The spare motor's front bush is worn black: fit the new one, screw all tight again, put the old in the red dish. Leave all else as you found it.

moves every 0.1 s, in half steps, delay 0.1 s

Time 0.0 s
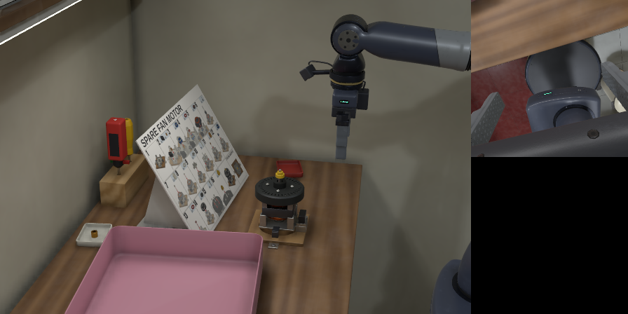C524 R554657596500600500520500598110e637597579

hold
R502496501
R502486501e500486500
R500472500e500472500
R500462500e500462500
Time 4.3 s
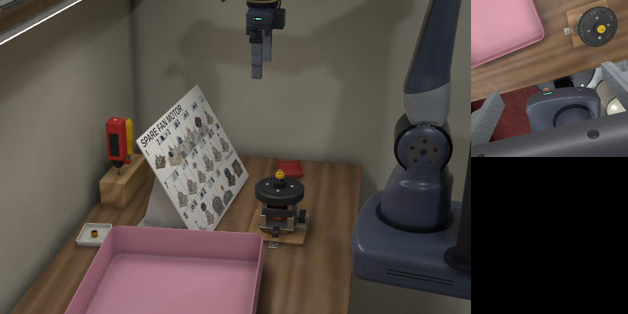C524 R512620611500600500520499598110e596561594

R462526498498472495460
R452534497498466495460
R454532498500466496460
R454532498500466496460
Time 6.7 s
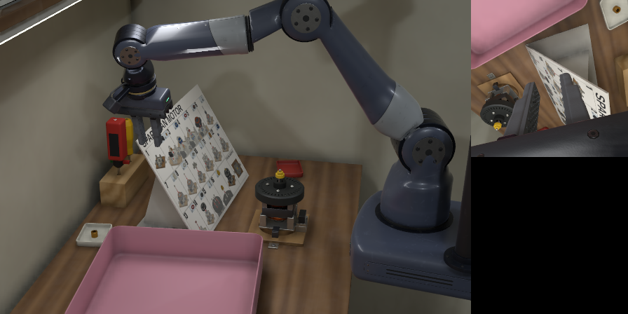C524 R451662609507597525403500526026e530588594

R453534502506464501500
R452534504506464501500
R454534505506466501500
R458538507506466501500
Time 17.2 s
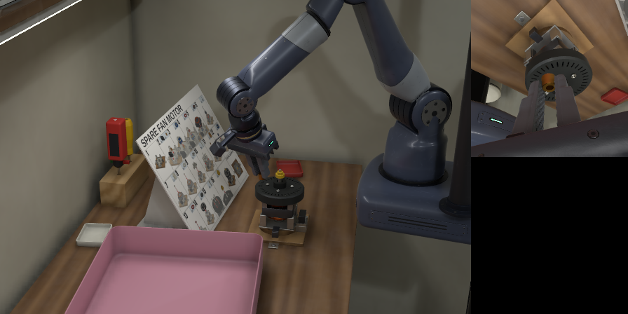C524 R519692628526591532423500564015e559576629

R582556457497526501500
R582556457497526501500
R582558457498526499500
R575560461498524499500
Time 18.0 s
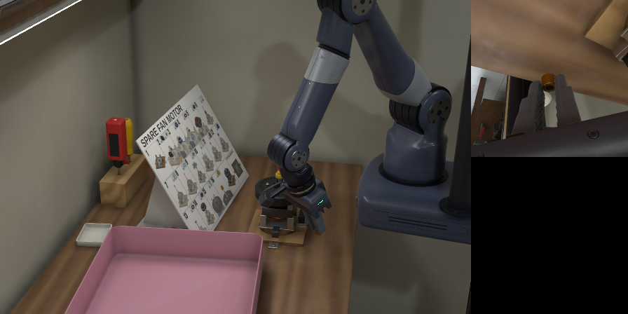C524 R549722611535591521449500586015e551588613

R503562499
R499542502499500502500
R499524502
R502510501
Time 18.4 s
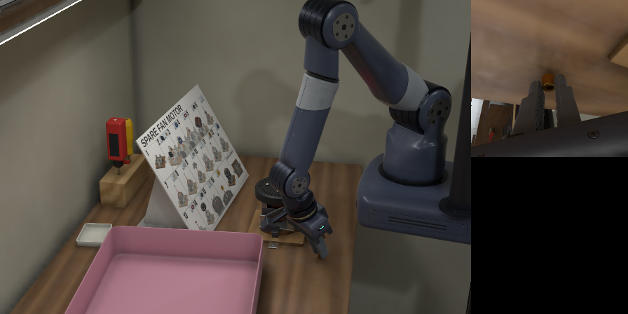C524 R549732611535591521450500586015e546595610

R502506501
hold
hold
R502506501499500502511
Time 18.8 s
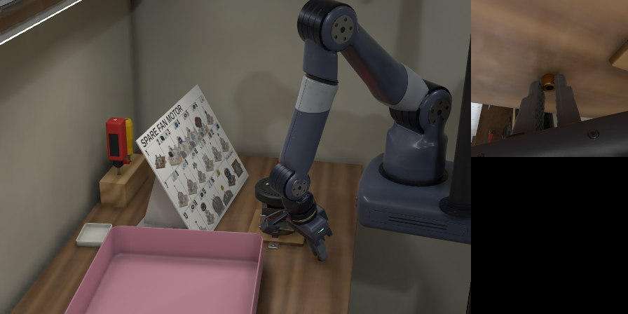C524 R549732611535591521450500586016e546595610

hold
hold
hold
hold
hold
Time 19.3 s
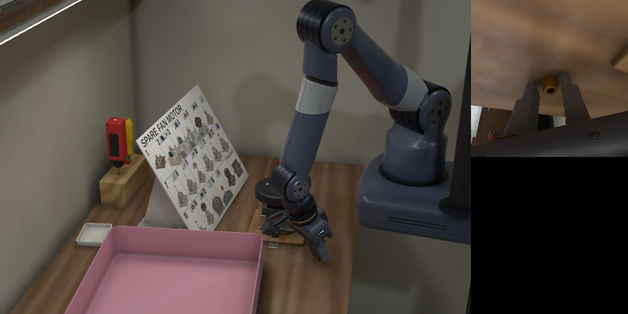C524 R549733611535592521450500586026e545596609

R501470503
R501440503
R502414501
R502404501
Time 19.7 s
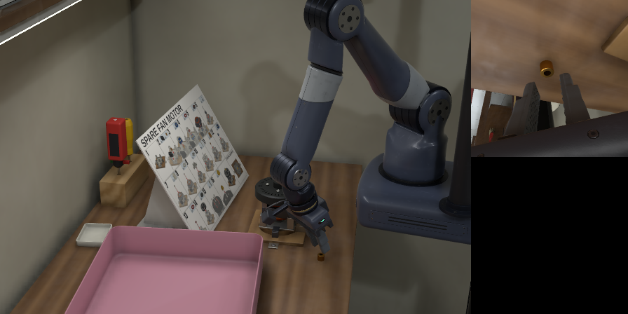C524 R549722611534592520450500586026e552587614

R502396501
R503398504500502500508
R500408504497508505500
R497420505493514512500
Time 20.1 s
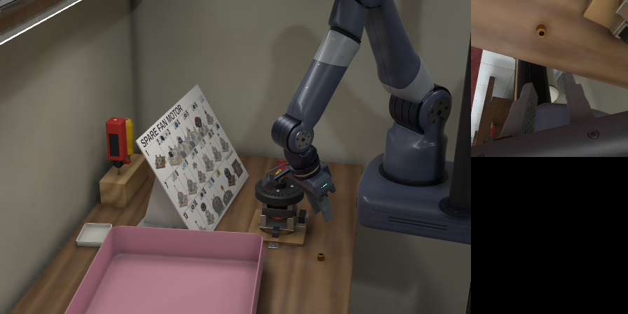C524 R549700611533593519452499588034e567573623

R494438515491518518500
R492452523490522519500
R489464530491524522500
R484474535492524523500
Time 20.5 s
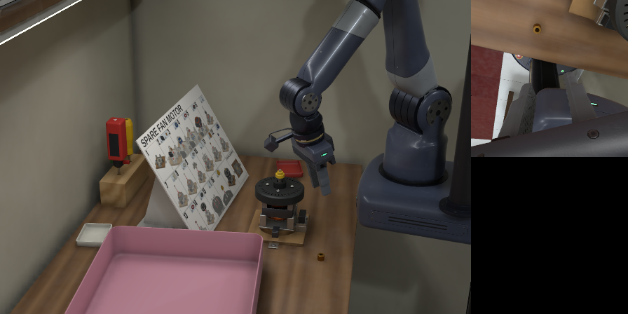C524 R547689615521598507466500594034e582565635

R484480539494524524500
R484484539494522524500
R483486541496522525500
R483486541496524525500
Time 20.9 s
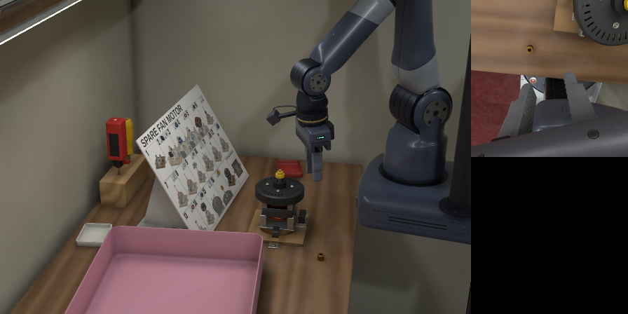C524 R543685625501600500485500599034e593562642

R483486541498524526500
R484486543499524527500
R483484545500522525500
R482484547500522525500
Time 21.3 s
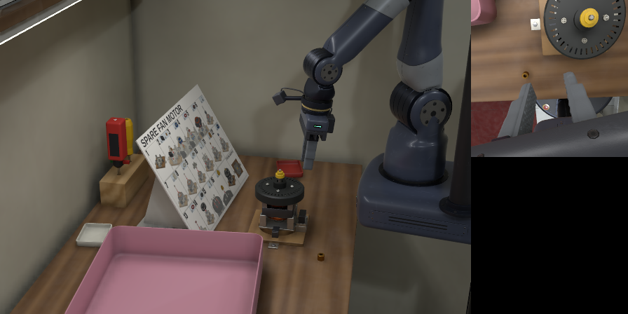C524 R539682633484599500501500600034e603561646

R481482549503524524500
R482482551503524524500
R483482550503520520500
R486484543503514515500
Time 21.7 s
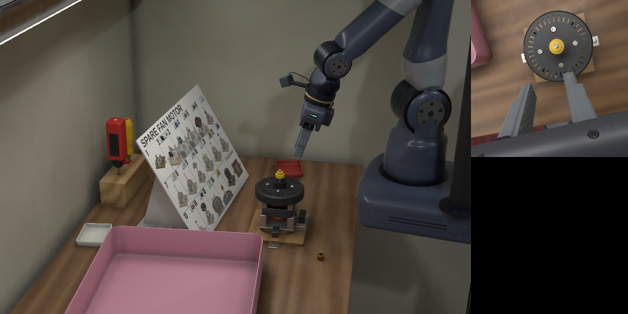C524 R535678644467594506519500598034e611561648

R493492526
R497498510501502503500
hold
hold
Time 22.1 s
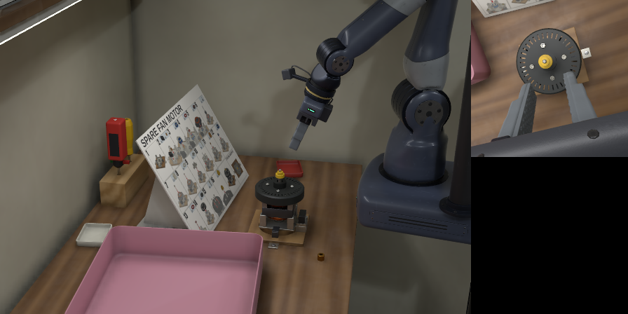C524 R534677647465593507521500598034e613561648

hold
hold
R500500500
hold
R500500500
R500500500
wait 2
R488512501499500486500
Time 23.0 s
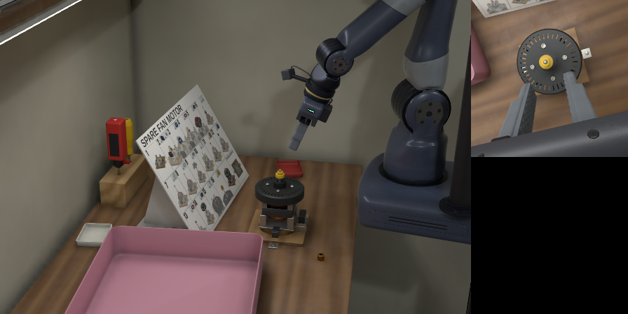C524 R534677646465593507521500598034e613561648

R479526500494500472500
R475530500491500466500
R478526502493500467500
R478524502494500469500
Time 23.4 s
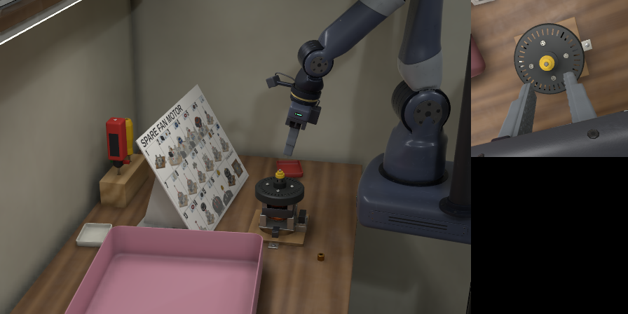C524 R530682646484599503521500598034e594561647

R479524500493500474500
R488514501497500485500
hold
R502498501500500500500
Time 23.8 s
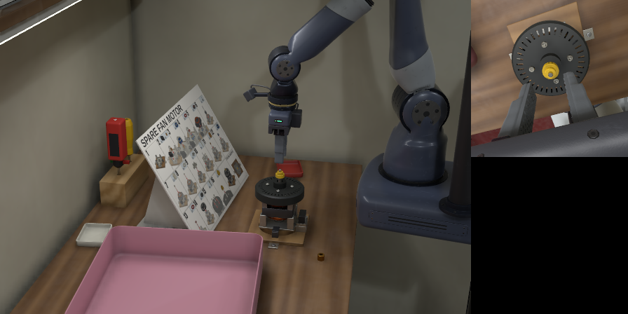C524 R526686646500600500521500598034e583564647

hold
R501504503
R501526503
R501548503
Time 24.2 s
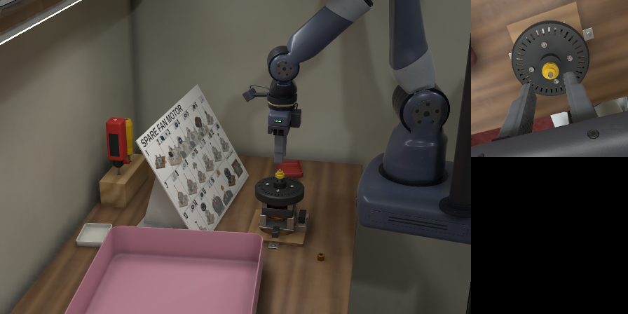C524 R526689647500600500521500598034e581564647

R502552501
R502542501
R502524501
hold
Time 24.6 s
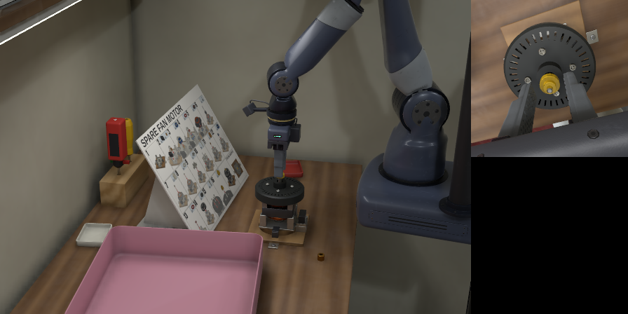C524 R526697647500600500521500598034e572567647

hold
R502498501500500500466
hold
hold
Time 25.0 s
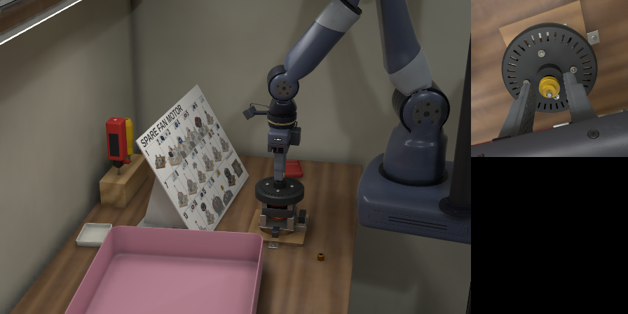C524 R526698647500600500521500598022e572567647

hold
hold
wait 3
R502494501
R502488501
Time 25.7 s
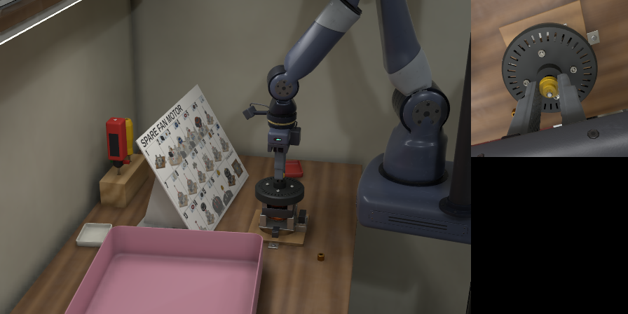C524 R526697647500600500521500598021e573567647

R502482501
R502480501
R500476500
R499468502
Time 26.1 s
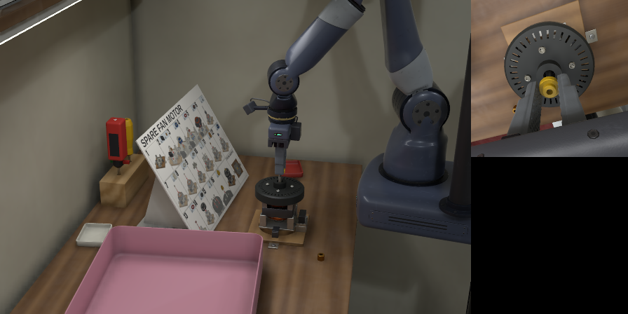C524 R526693646500600500521500598021e577566647

R502456505
R501448512
R500462525
R499490540
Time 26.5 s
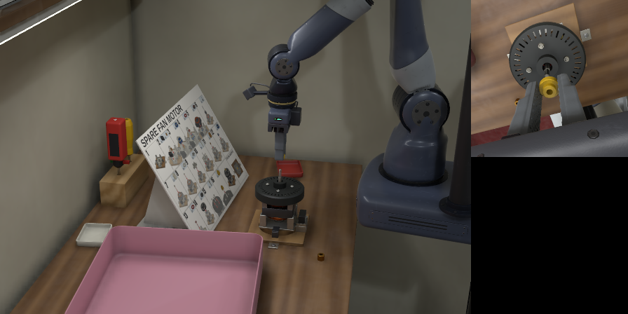C524 R526684650500600500521500598021e585563648

R496524559
R496548572
R495564581
R495568586
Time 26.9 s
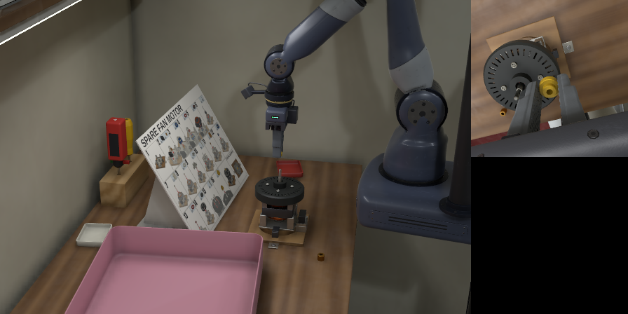C524 R525693664500600500521500598021e576566654

R495568586
R496570584
R497574573
R497578557
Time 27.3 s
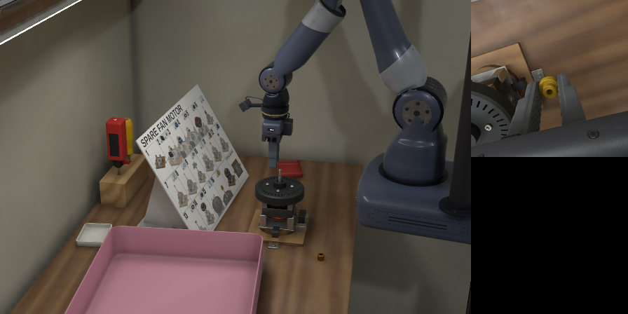C524 R524708681500600499521501598021e562575666

R497588535
R500594518
R501586507
R501566503
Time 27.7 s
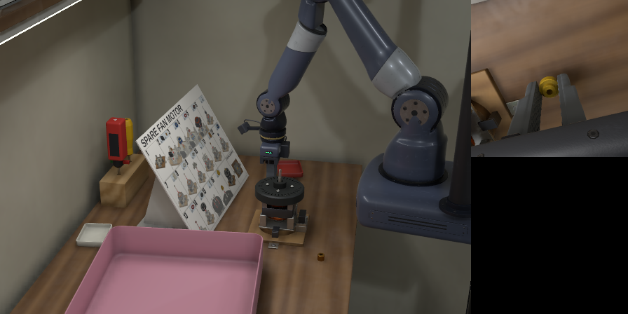C524 R524728686500600500521500598021e548588675

R501544498
R501524498
R500510500
R502502501
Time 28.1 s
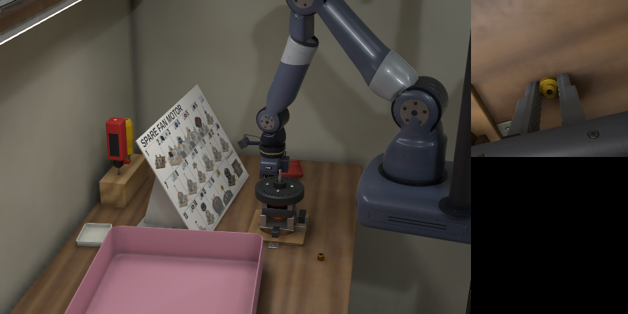C524 R524734686500600500521500598021e544593677

hold
hold
R502502501500500500513
hold
hold
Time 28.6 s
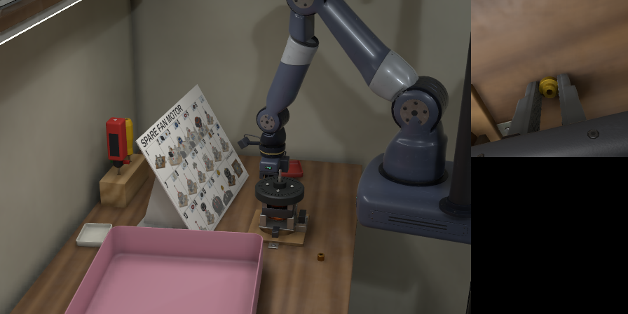C524 R524734686500600500521500598030e544593677

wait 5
R503498499
hold
hold
hold
R501470498
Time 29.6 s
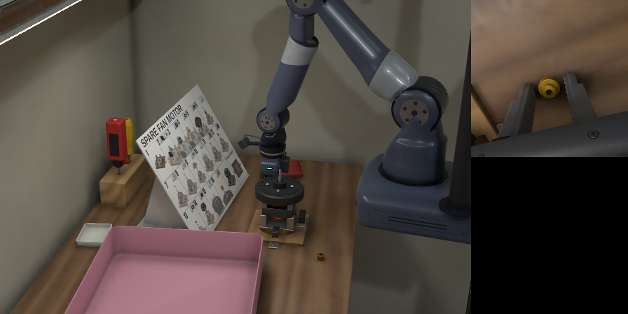C524 R524734686500600500521500598034e544593677

R500438500500500500528
R494412499501500503500
R483402498
R466402496500500504500
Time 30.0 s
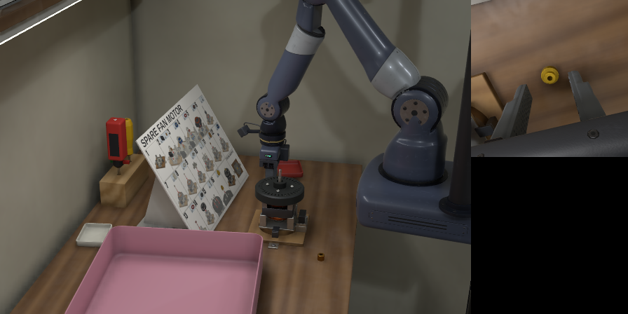C524 R523720686499600500521500598053e554581671

R450404496502500505500
R442410494502500505500
R438412494500500504500
R438414494500500504500
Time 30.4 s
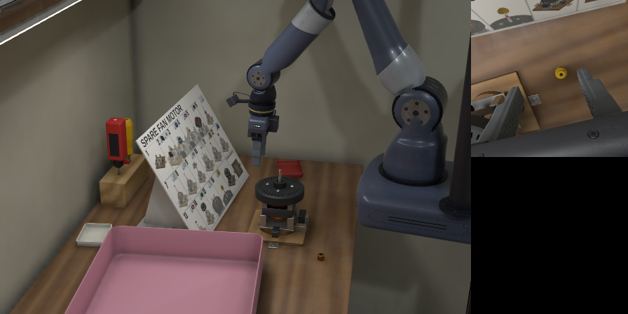C524 R512700685495600501521500598062e563573664

R435412495501498507500
R438414494501498507500
R438416494502500505500
R434418497502500505500
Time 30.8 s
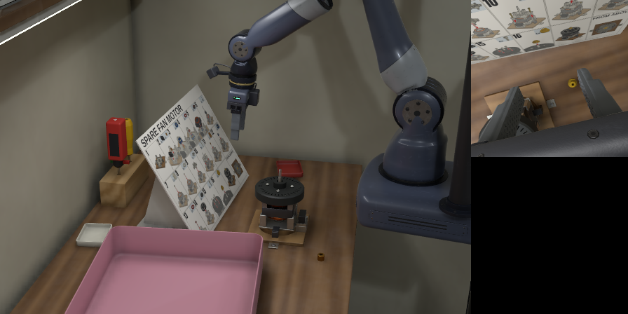C524 R496679683491600502521500598062e567571660

R432426496501500507500
R425434496
R421446499500500504500
R419462500502500505500
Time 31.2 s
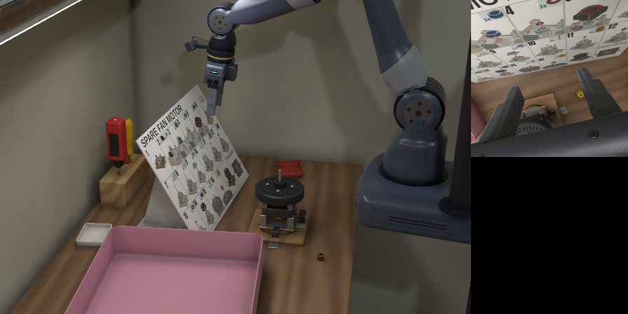C524 R481666682487599503521500598062e562573660

R418474502502500505500
R412488503502498505500
R407500505500498504500
R407512505500500504500
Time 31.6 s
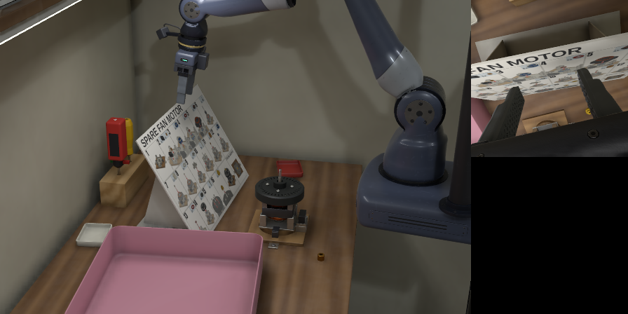C524 R460662683484599504520500598062e549582661

R409518506
R426518506
R448512504
R474504502
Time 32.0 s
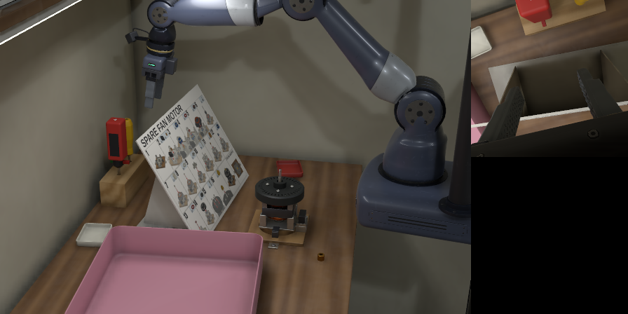C524 R445666684483599504520500598062e536596663

hold
hold
hold
R477514508501500507500
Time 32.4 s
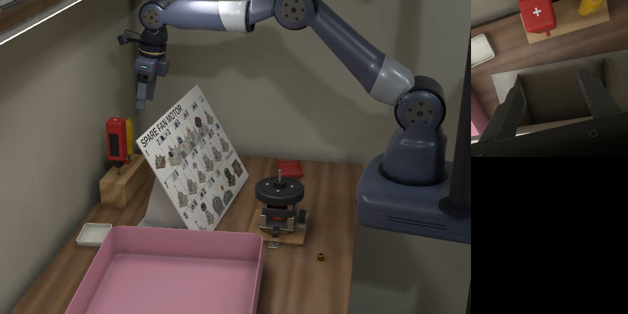C524 R442666684483598504520500598062e535597663

R451528515503502515500
R438538519503502520500
R436538518505502521500
R438544519504502518500
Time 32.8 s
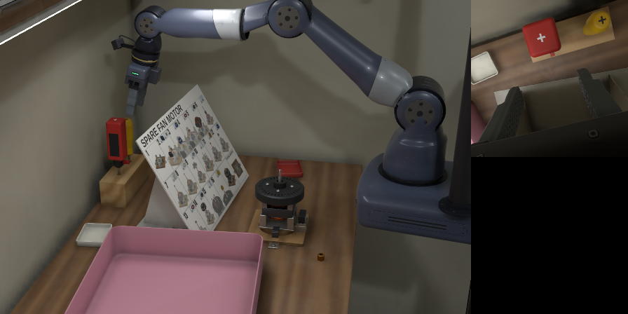C524 R432673687472596506521500598062e530606665

R444548516502500513500
R459558512501500507500
R477560508
R491554504
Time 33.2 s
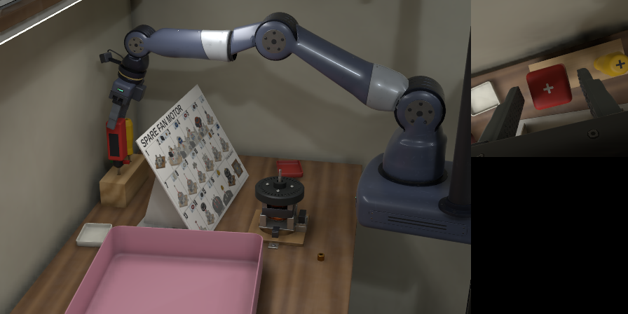C524 R421685690465594507522500598062e523621667

R497540501
R500532500
R502526501
R502514501
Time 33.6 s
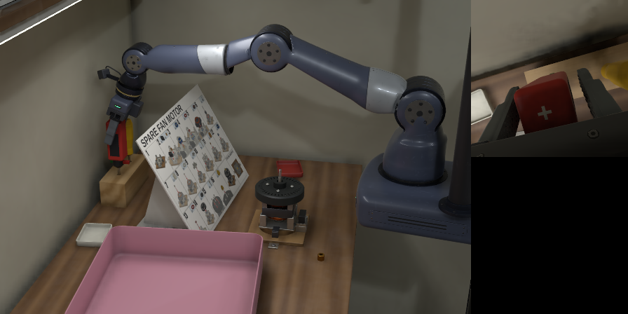C524 R420694690465593507522500598062e522624667

R502502501
hold
R503498499500500500460
R503498499500500500460
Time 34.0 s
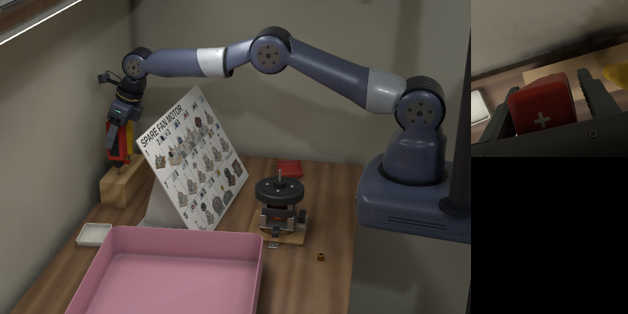C524 R420695690465593507522500598061e522625667

R502498501500500500460
R502498501500500500460
R504498502500500500460
R504498502502500501490
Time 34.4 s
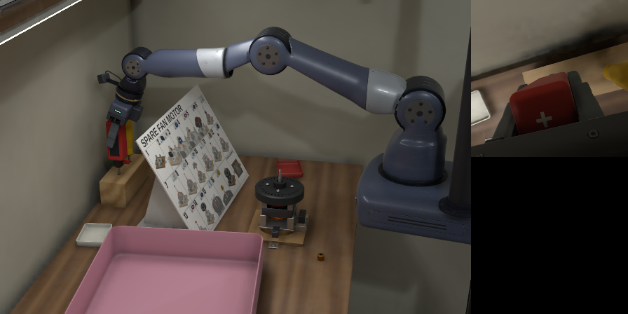C524 R420695690465594507522500598042e522625667

R504498502500500500490
R502498501500500500490
hold
hold
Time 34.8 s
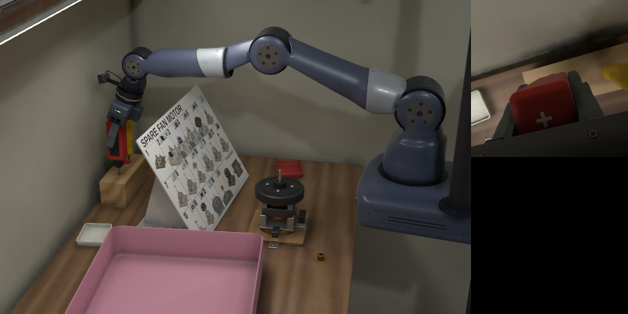C524 R420695690465593507522500598042e522625667

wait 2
R503476499
R503452499
R504434500
R504432500
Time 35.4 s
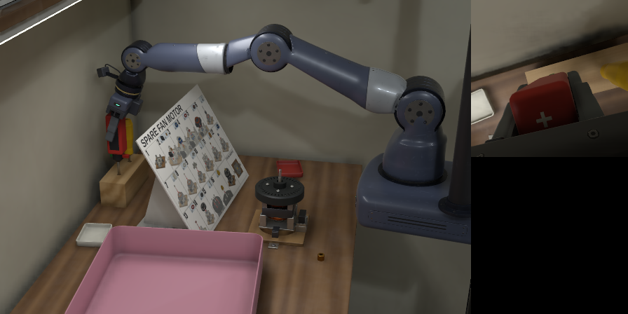C524 R420687690465593508522500598042e523622667

R504430502
R504430500
R515418497502500505500
R528406494503500511500
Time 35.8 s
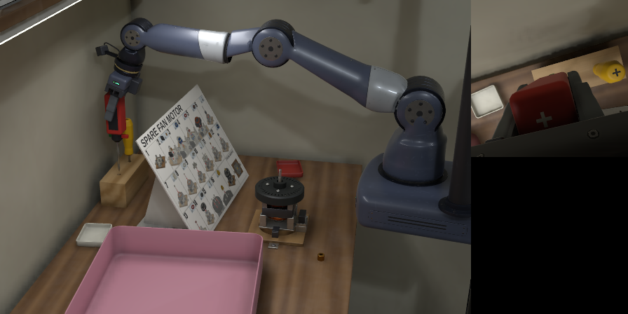C524 R421670690463592508522500598042e525616666

R546398490502500517500
R558404488503500520500
R565406489505500521500
R566406487505500521500
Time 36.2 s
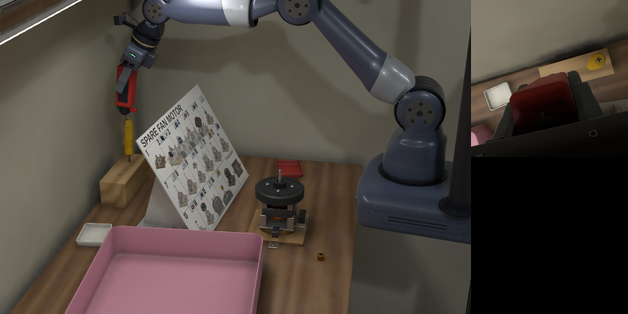C524 R431652688451586511522500598042e543589662

R566410487504500522500
R571412486504500522500
R578422485505500516500
R586434482503500511500
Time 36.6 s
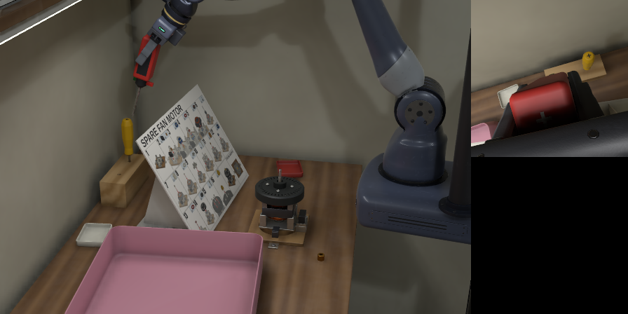C524 R446633684438577514521500598042e564572657

R593448479501500507500
R601460476
R600484469
R595508462500500496500
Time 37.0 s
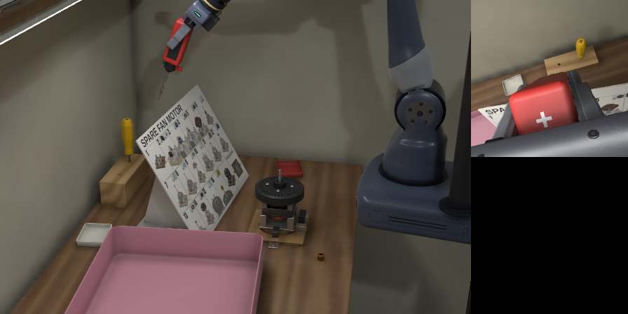C524 R467626679436575514522500598042e586563652

R583538454498500487500
R574564446495500479500
R561578444494500477500
R557582444494500477500
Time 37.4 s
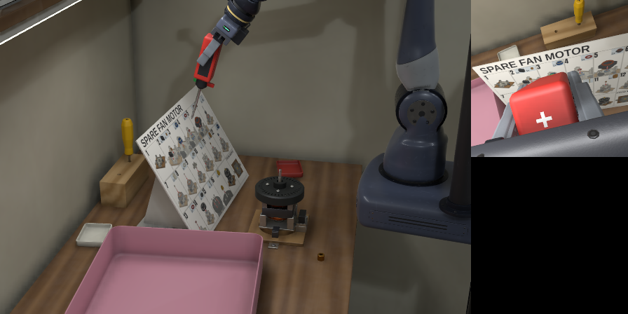C524 R483638668445583512522500598042e595561649

R556582446494500477500
R553582447494500477500
R548588453494500477500
R540594463494500481500
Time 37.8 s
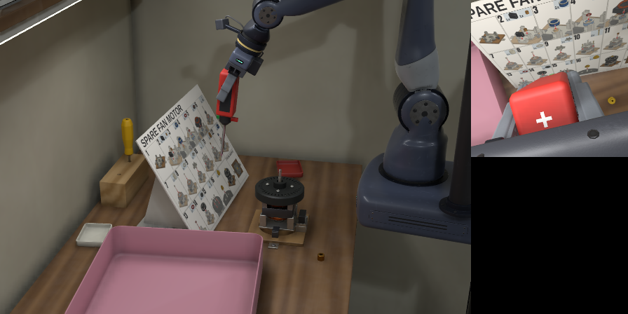C524 R494656656460591509522500598042e592562648

R528602477497500489500
R516602488
R509604496
R504598500
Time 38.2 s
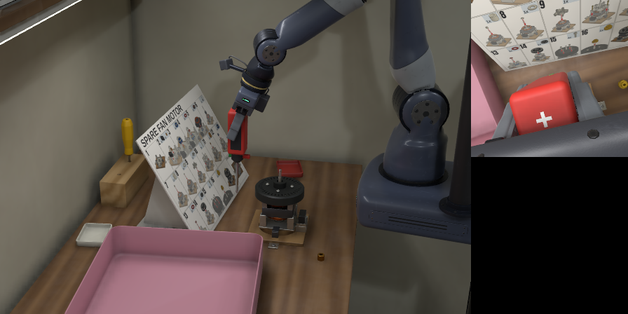C524 R498679653465593508522500598042e580565647

R504582500
R506554501
R514528499
R522506498
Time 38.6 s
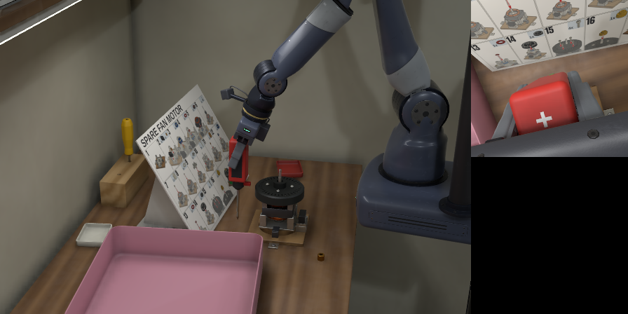C524 R500693652465593507522500598042e569568648

R522496496
R522496496
hold
R507498499
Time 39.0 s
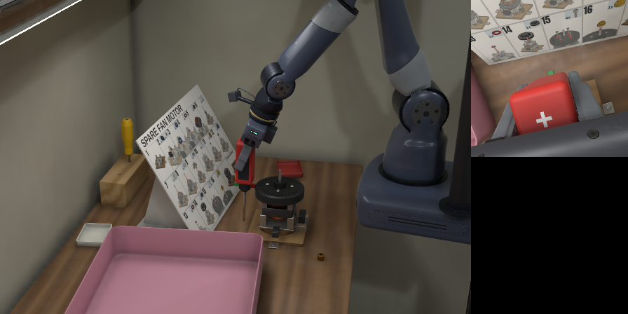C524 R503693651465593507522500598042e572567647

hold
hold
R494492503
R486484504
R489464503
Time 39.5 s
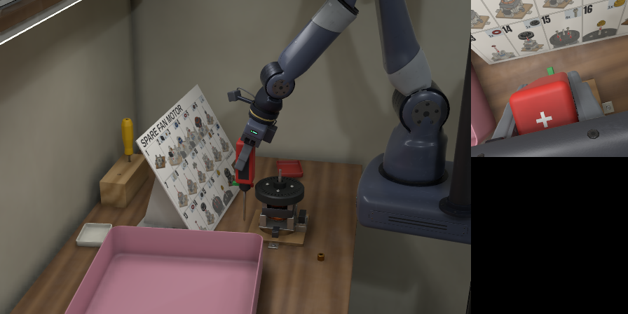C524 R502692652465593507522500598042e572567647

R497442501
R502422501
R502408501
R504404500
